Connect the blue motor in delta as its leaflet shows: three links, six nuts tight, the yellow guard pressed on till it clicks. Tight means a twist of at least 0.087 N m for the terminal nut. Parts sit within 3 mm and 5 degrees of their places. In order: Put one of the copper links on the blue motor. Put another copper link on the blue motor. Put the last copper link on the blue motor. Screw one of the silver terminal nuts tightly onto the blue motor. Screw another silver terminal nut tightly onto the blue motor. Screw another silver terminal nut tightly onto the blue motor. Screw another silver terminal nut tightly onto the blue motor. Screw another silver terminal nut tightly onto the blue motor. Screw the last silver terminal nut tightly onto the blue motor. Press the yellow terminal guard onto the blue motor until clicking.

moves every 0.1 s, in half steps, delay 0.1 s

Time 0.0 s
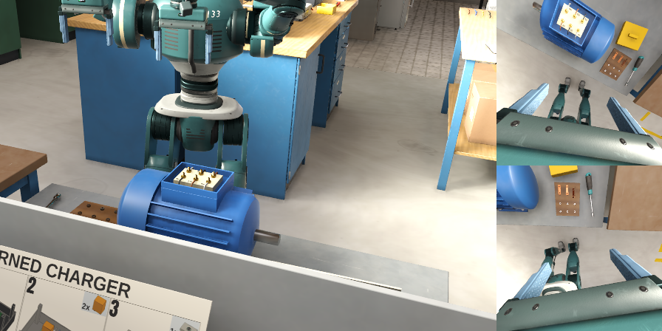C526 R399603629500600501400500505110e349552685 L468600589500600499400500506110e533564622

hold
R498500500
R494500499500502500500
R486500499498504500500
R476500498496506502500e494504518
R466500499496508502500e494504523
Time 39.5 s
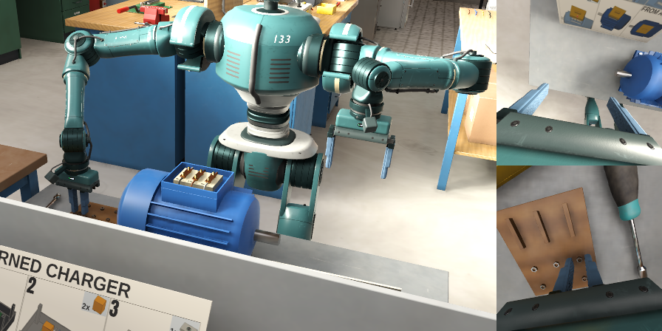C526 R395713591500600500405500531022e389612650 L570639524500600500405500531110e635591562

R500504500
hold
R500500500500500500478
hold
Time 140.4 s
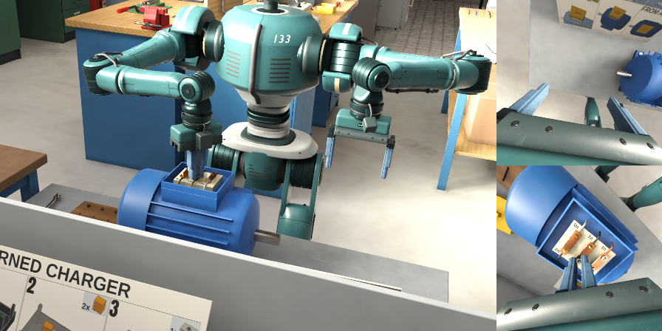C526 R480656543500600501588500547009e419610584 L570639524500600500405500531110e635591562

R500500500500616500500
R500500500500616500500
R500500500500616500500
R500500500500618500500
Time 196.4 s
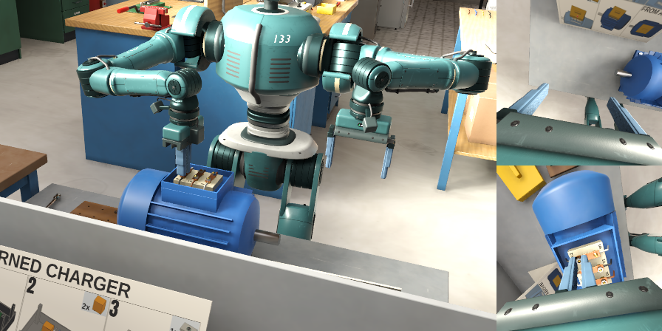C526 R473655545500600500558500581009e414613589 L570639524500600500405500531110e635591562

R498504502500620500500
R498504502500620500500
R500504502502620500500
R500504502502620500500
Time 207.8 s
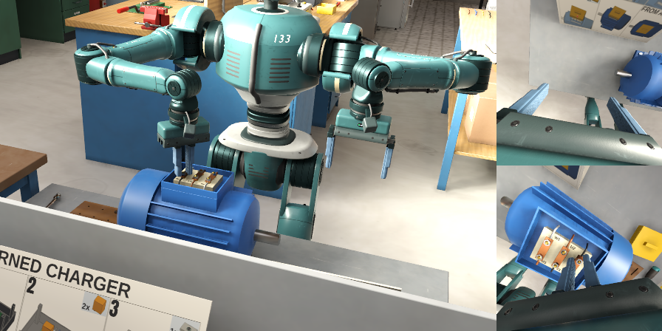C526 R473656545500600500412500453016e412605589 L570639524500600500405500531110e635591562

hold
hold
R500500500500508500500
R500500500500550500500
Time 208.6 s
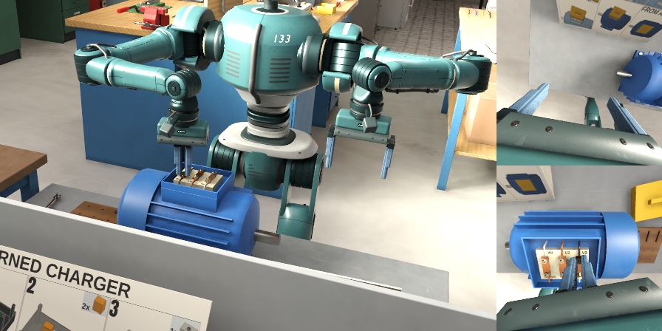C526 R473656545500600500402500519009e412605589 L570639524500600500405500531110e635591562

R500500502500616500500
R500500502500616500500
R500500502500616500500
R500500502500618500500
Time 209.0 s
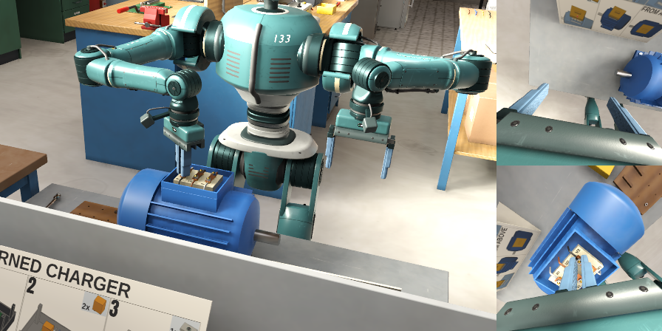C526 R473656545500600500461500592009e412607589 L570639524500600500405500531110e635591562

R500500502500618500500
R500500502500616500500
R500500500500616500500
R500500500500616500500
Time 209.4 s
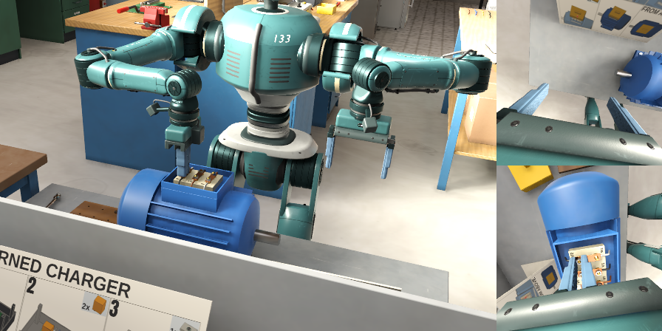C526 R473656545500600500535500594009e412608589 L570639524500600500405500531110e635591562

R500500500500616500500
R500500500500616500500
R500500500500616500500e500500500
R500500500500616500500
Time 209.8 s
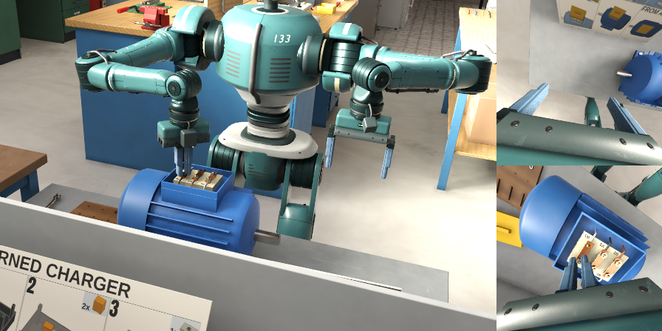C526 R473656546500600501594500533009e413610589 L570639524500600500405500531110e635591562

R500500500500618500500
R500500500500618500500
R500500500500616500500
R500500500500616500500
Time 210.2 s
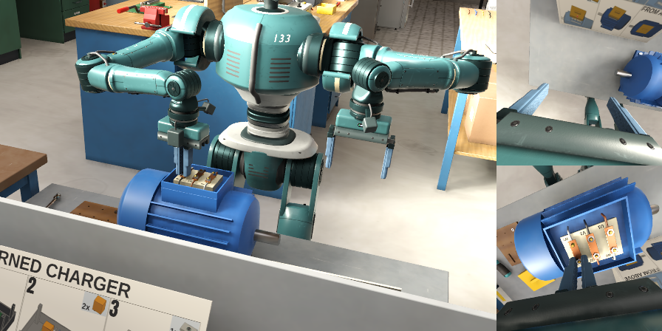C526 R473656545500600501586500449009e413611590 L570639524500600500405500531110e635590562

R500500500500616500500
R498500500500616500500
R498500502500610500500
R498500502502568500500
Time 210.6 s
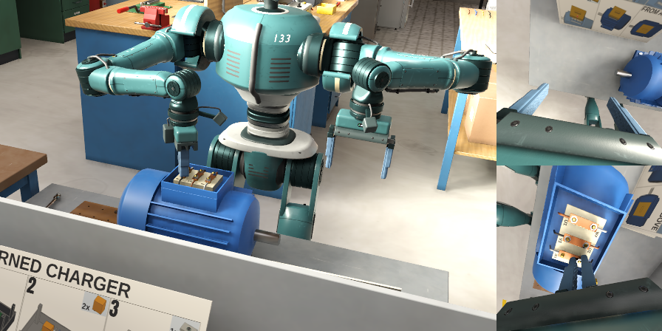C526 R473656545501600500517500401009e413613590 L570639524500600500405500531110e635590562

R500500502502524500510
R500500502500504502507
hold
hold
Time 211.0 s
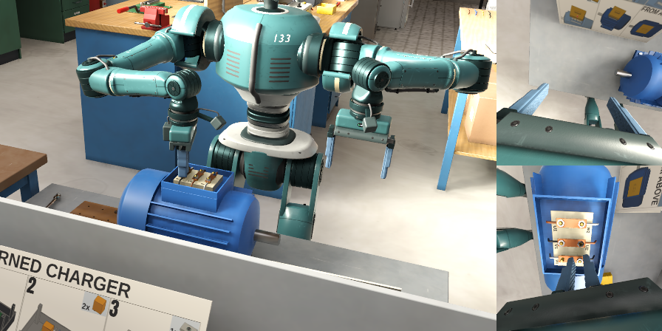C526 R473656546500600500496500400016e413614590 L570639524500600500405500531110e635590562

R498500498502492500500
R498500500502452500500
R500500500500408498500
R500500500500386498500
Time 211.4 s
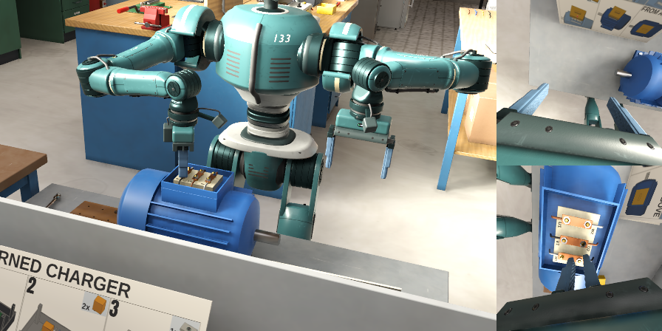C526 R473656546500600501521501402016e413613590 L570639524500600500405500531110e635590562

R500498500500384500500
R500500500500384500500
R502500500500384500500
R500500500500384500500
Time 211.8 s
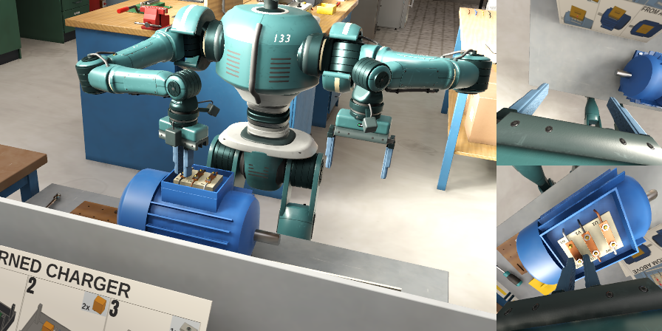C526 R473656546500600501588501453016e413611590 L570639524500600500405500531110e635590562

R500500500500382498500
R500500500500384498500
R500500500500384500500
R500500500500384500500
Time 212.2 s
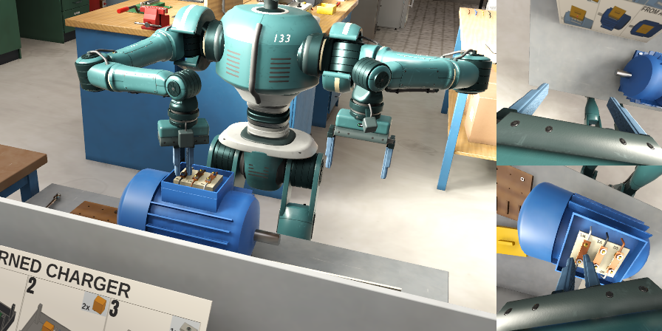C526 R473656546500600501593500537016e413610589 L570639524500600500405500531110e635590562

R500500500500382500500
R500500500500382500500
R500500500500384500500
R500500500500384498500
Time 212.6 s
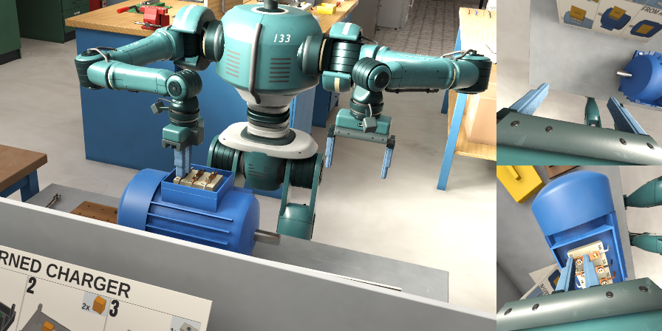C526 R473656546499600501531500595016e413608589 L570639524500600500405500531110e635590562

R500500500500384498500
R500500500500384500500
R500498500500384500500
R500498500500384500500
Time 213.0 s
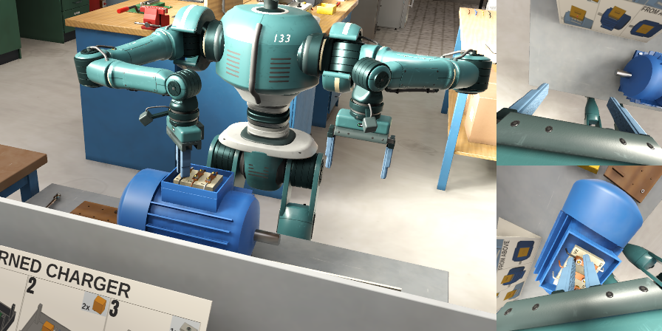C526 R473656546500600500438500579016e412607590 L570639524500600500405500531110e635590562

R500500500500384500500
R500502500500382500500
R500500500500382500500
R500500500500384500500
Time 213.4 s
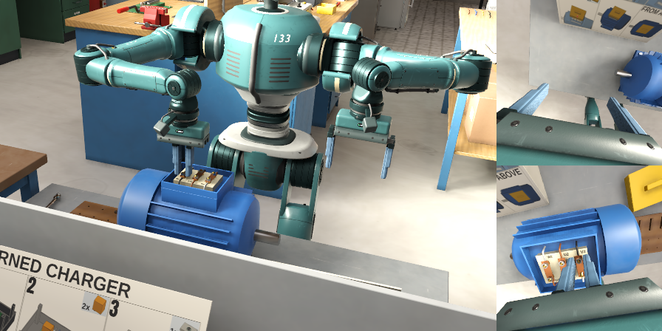C526 R473656546500600500401500514016e412606590 L570639524500600500405500531110e635590562

R500500500500392500500
R500500498500432500500
hold
R500500500
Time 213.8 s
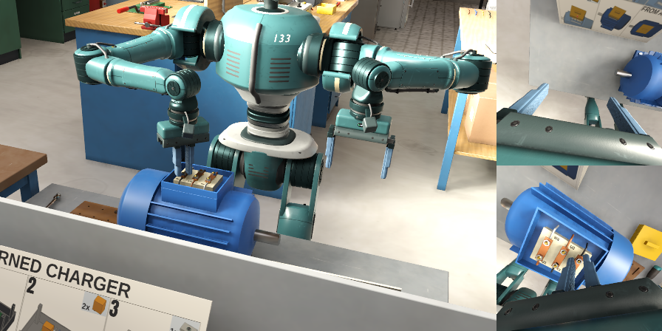C526 R473656545501600500412501453016e412605590 L570639524500600500405500531110e635590562

R500500500500500500500
hold
hold
R500500500500500500484
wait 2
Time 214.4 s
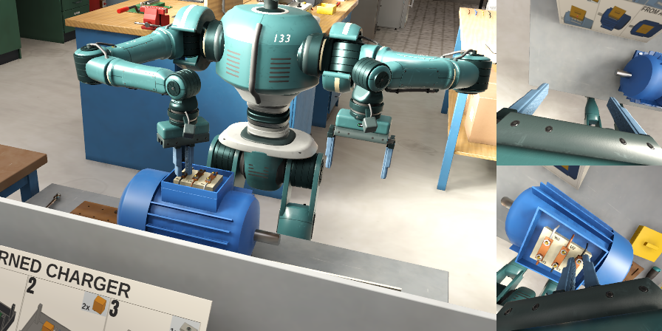C526 R473656545501600500412501453010e412605590 L570639524500600500405500531110e635590562

hold
R500500500500508500500
R500500500500548500500
R500500500500592500500
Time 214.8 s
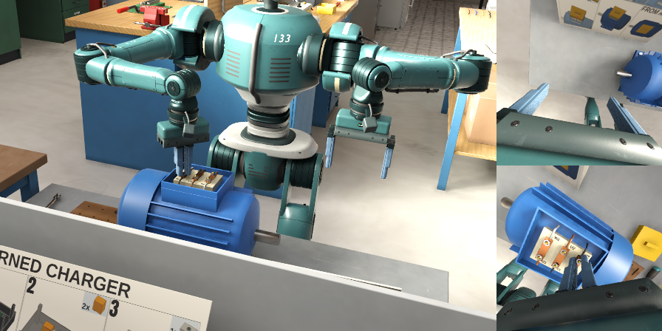C526 R473656545501600500411501455009e412605590 L570639524500600500405500531110e635590562

R500500500500612500500e500500500
R500500500500616500500
R500500500500616500500
R500500500500616500500
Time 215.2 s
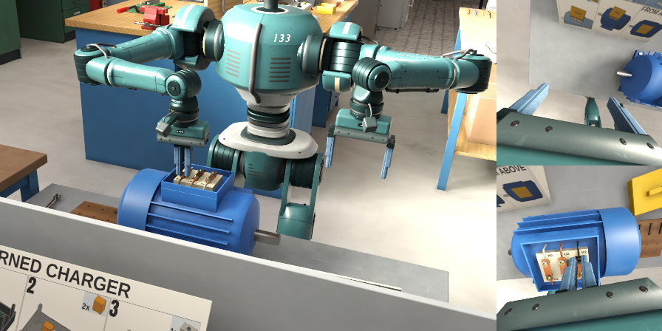C526 R473656545500600500404500529009e412606590 L570639524500600500405500531110e635590562

R500500500500618500500
R500500500500616500500
R500500500500616500500
R500500502500618500500
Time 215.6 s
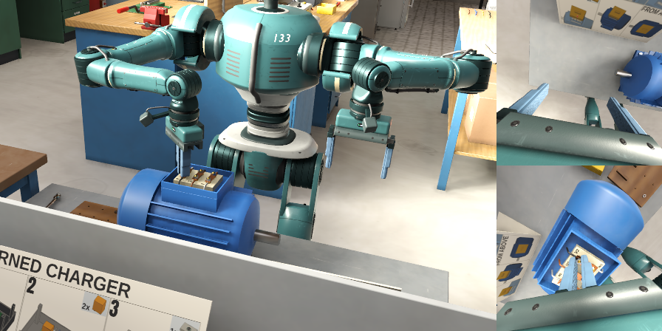C526 R473656545500600500461500592009e412607589 L570639524500600500405500531110e635590562

R500500500500616500500e500502500
R500500500500616500500
R500500500500616500500
R500500500500616500500
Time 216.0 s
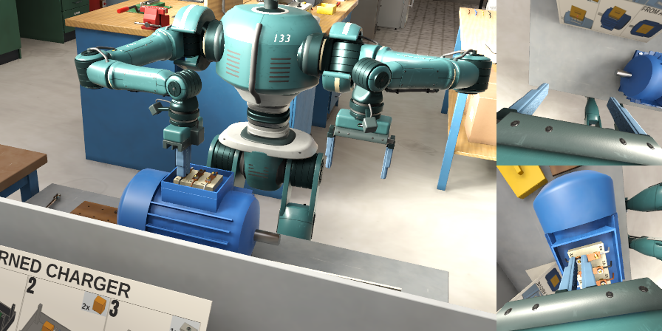C526 R473656545500600501545500589009e412608589 L570639524500600500405500531110e635590562

R500500502500616500500
R500500502500618500500
R500500502500618500500
R500500502500616500500
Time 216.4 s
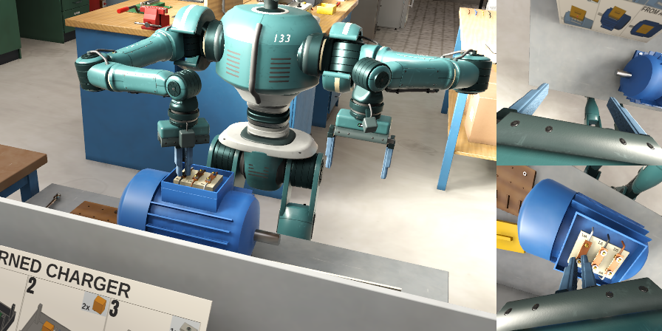C526 R473656545500600500597500522009e413610590 L570639524500600500405500531110e635590562

R500500502502616500500
R500500502502616500500e502502498
R500500502500616500500
R500500502500616500500
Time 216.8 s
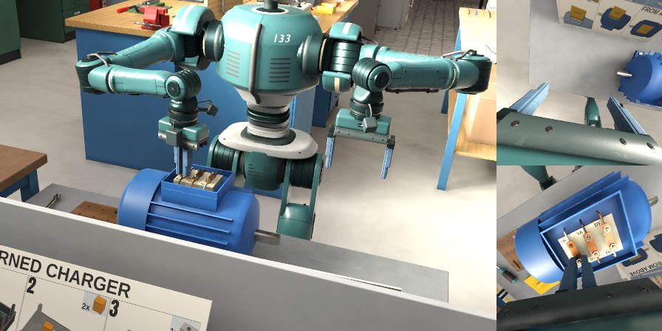C526 R473656545500600501580500440009e413611590 L570639524500600500405500531110e635591562

R500500502502616500500
R500500502502608500500
R500500502500568500500
R500500502500526500510
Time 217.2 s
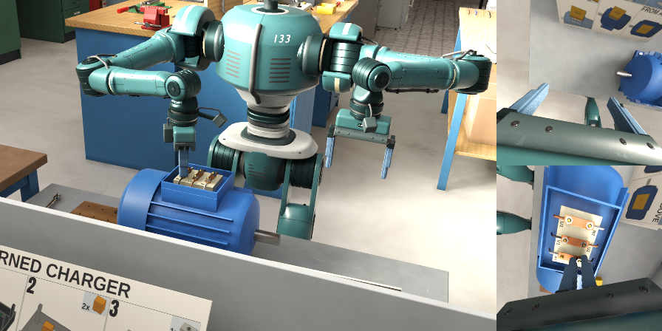C526 R473656545500600500508500400009e413613590 L570639524500600500405500531110e635591562

R500500502502504500507
hold
hold
R500500498500492500500
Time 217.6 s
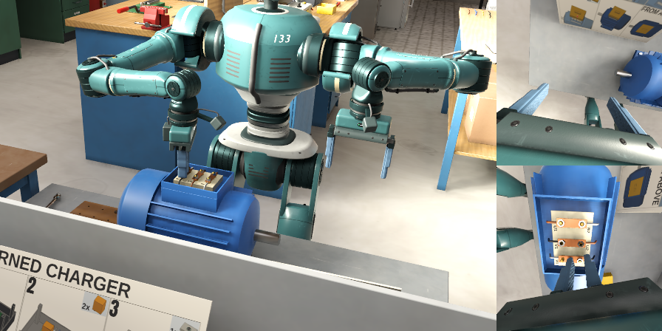C526 R473656546500600501497501400019e413613590 L570639524500600500405500531110e635591562

R500500500498452500500
R500500500500408500500
R500498500500388500500
R500498500500384500500
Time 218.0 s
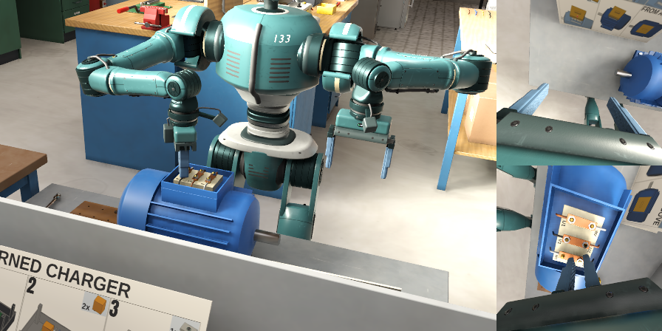C526 R473656546500600501531501405016e413613590 L570639524500600500405500531110e635591562

R500500500500382500500
R500500500500382500500
R500500500500384498500
R498500500500384498500
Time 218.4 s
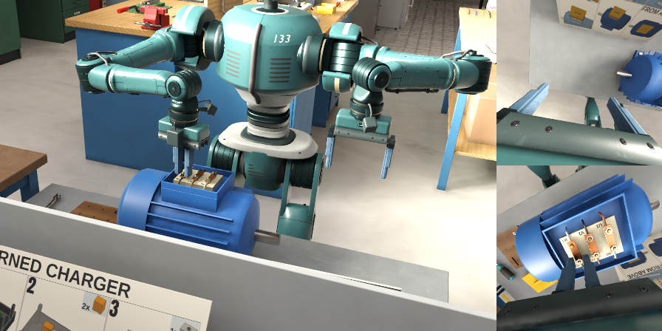C526 R473656546500600501593501463016e413611589 L570639524500600500405500531110e635591562

R498500500500384500500
R500500500500384500500
R502500500500384500500
R500500500500384500500
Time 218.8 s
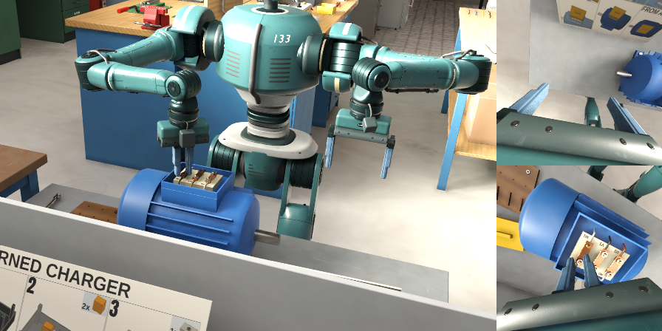C526 R473656546500600501588500547016e413609589 L570639524500600500405500531110e635591562

R500500500500384500500
R500500500500384500500
R500500500500382498500
R500500498500382498500
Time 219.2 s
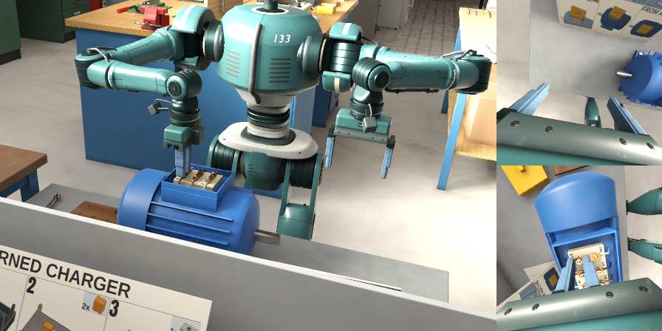C526 R473656546499600500521500598016e412608589 L570639524500600500405500531110e635591562

R500500498500384500500
R500500500500384500500
R500500500500384500500
R500500500500384500500
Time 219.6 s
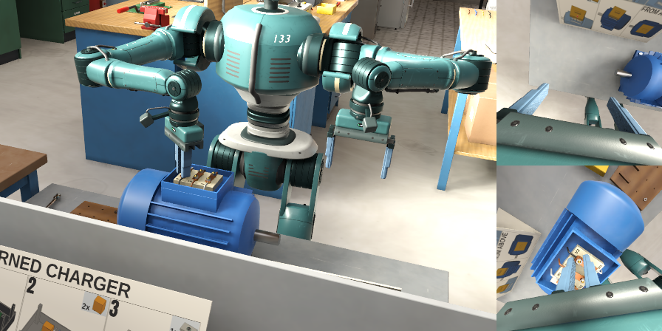C526 R473656545500600500438500578016e412607589 L570639524500600500405500531110e635591562

R500500500500384500500
R500500500500384500500
R500500500500384500500
R500500500500392500500
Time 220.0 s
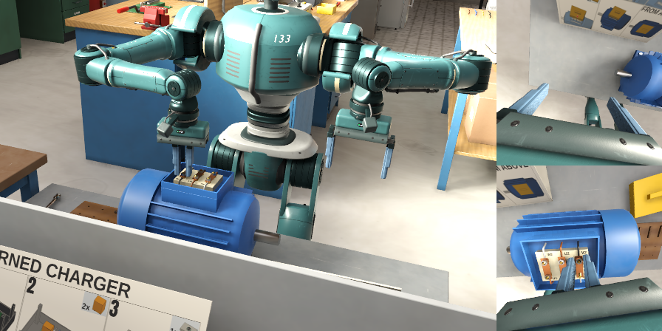C526 R473656545500600500400500503016e412606590 L570639524500600500405500531110e635591562

R500500500500432500500
R500500500500474500500
hold
hold
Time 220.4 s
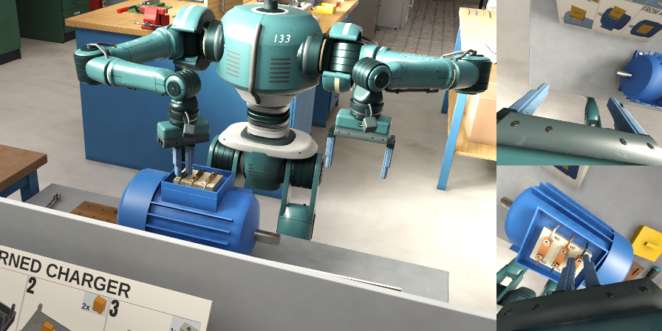C526 R473656546501600500412501452016e412605590 L570639524500600500405500531110e635591562

R500500500500502500484
hold
hold
hold
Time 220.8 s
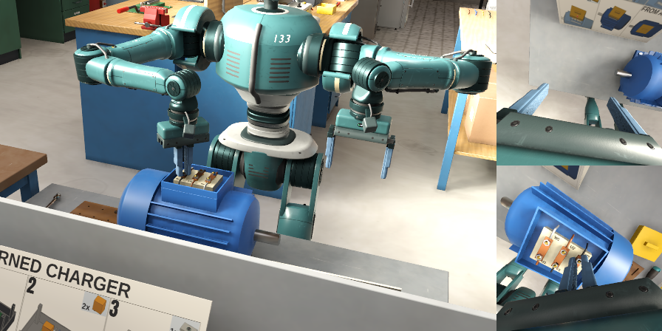C526 R473656545501600500412501453010e412605590 L570639524500600500405500531110e635591562

R500500500500508500500
R500500500500548500500
R500500500500590500500
R500500500500612500500e500498500
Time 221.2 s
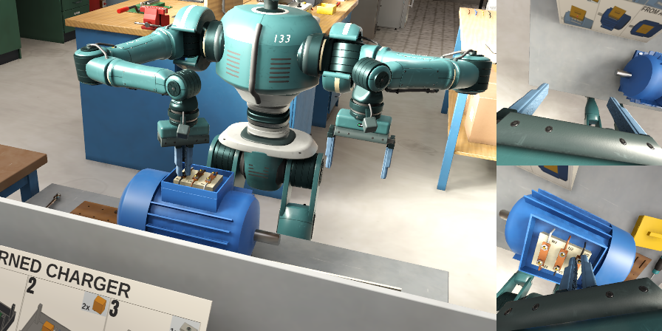C526 R473656545500600500403500476009e412605590 L570639524500600500405500531110e635591562

R500500500500616500500
R500500500500616500500
R498500500500616500500
R498500500500616500500
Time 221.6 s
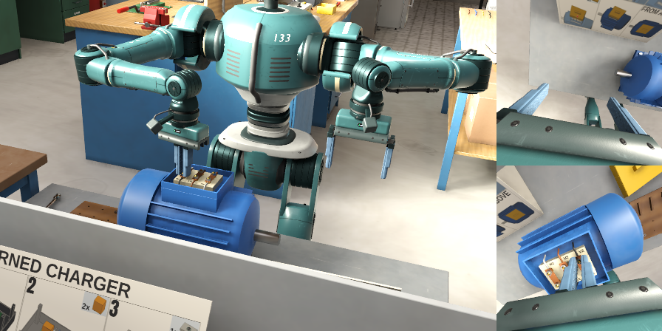C526 R473656545500600500419500558009e412606589 L570639524500600500405500531110e635590562

R498500500500618500500
R498500500500618500500
R498500500500616500500
R498500500500616500500
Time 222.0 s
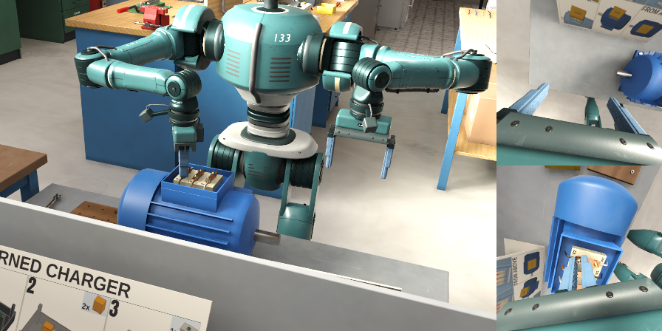C526 R473656545500600500493500600009e412607590 L570639524500600500405500531110e635590562

R498500500500616502500
R498500500500618502500e502502498
R498500502500618500500
R498500502500616500500
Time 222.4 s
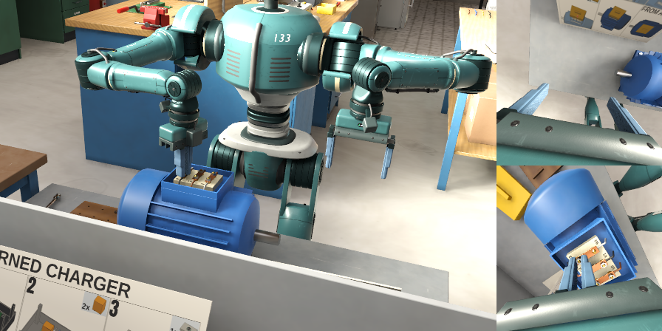C526 R473656545500600500579500561009e412609590 L570639524500600500405500531110e635590562

R500500502500616502500
R500500502502616502500
R500500502502616500500
R500500502500616500500e500502500
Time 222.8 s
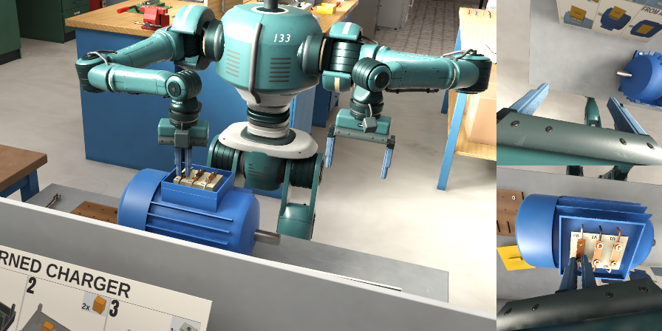C526 R473656545500600501600500490009e413610589 L570639524500600500405500531110e635590562

R500500502500616500500
R500500502500616500500
R500500502500618500500
R500500502500618500500
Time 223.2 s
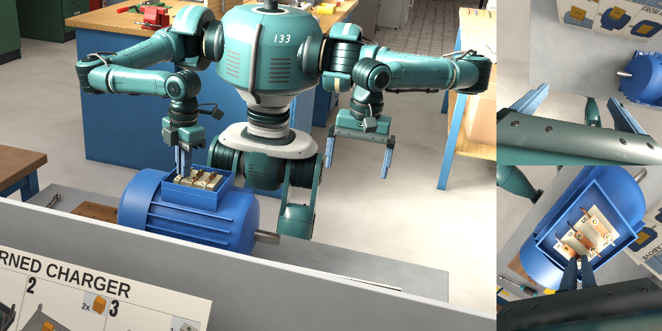C526 R473656545500600500547500412009e413612590 L570639524500600500405500531110e635591562

R500500502502608500500
R500500500502570500500
hold
R500500500500506500500
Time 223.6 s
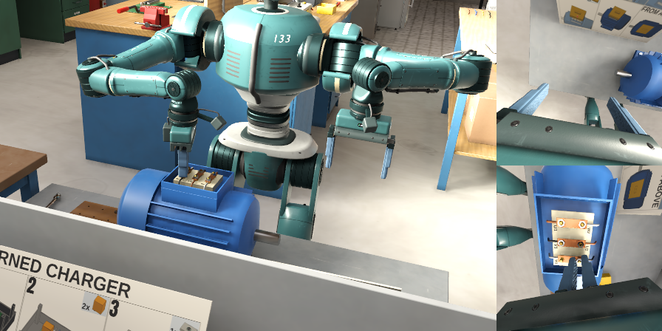C526 R473656545500600501498501400010e413613590 L570639524500600500405500531110e635591562

hold
hold
R500500502500500500510
R500500502500500500506
hold
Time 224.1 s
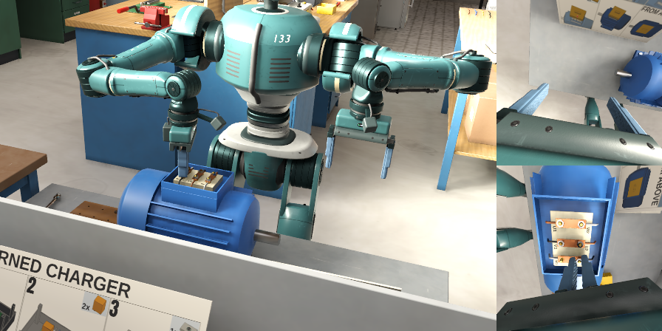C526 R473656546500600500497500400013e413613590 L570639524500600500405500531110e635591562

hold
hold
R500488498
R496476502500494500500
R484472516500466500500
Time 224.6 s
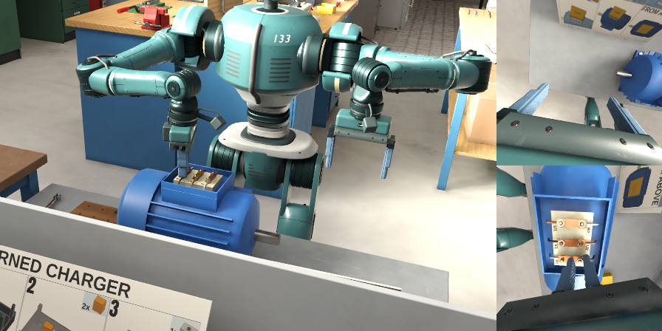C526 R473655546500600501497501400016e413613590 L570639524500600500405500531110e635591562

R471474533500434500500e467470527
R462480542500412500500
R457488546500402500503
R455492548500400500500
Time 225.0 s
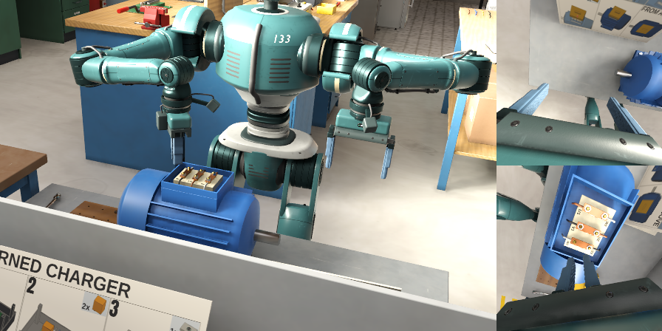C526 R467650552500600500539500408016e407608595 L570639524500600500405500531110e635591562

R455492548502400500500
R457492548502398500500
R457492548500398500500
R455492548500400500500
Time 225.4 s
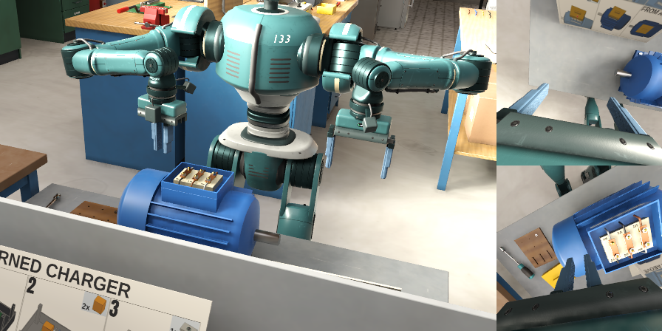C526 R457648562500600501591500459019e399607606 L570639524500600500405500531110e635591562

R455492548500400500500
R457494548500398500500
R457498548502398500500
R455502546502400500500e481488570
